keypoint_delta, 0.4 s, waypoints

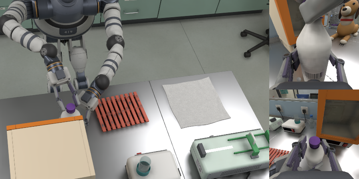R -102 1300 969, 44 44 -78, -87 0 -49, 47. L -96 1412 956, -51 21 -84, -86 0 52, 79. Camera 1512, 9 77 63, 99 -12 0

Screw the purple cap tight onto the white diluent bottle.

R464499470547499571579500533 L500500500509501495492501505
